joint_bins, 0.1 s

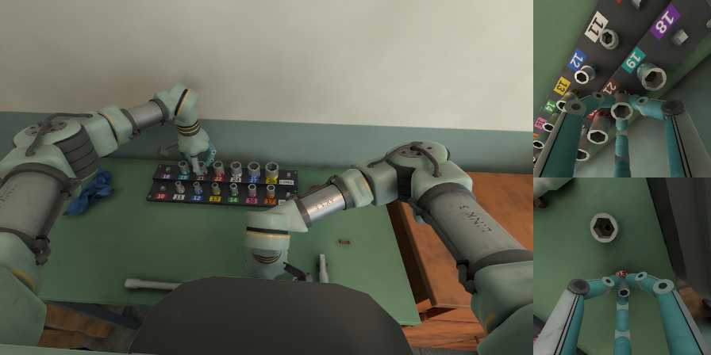R joints 74 8 -109 119 -144 96 144, 294 17 28, 0 0 -100, -55 83 0, 9, tips 0 -11 144, 11 7 145, -12 8 145. L joints 76 29 -90 60 -126 94 73, 613 252 61, 0 0 -100, 36 93 0, 22, tips 0 19 145, 17 -9 145, -16 -10 144. Torso joints 474. Base. Camera 100 6 645, 63 4 -77, 6 -100 0

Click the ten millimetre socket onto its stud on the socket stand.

128 128 128 129 128 128 129 73 128 129 127 127 128 127 128 128 127 128 129 128 129 128 128 129 49 128 128 128 128 128 128 128 128 128 128 128 128 128
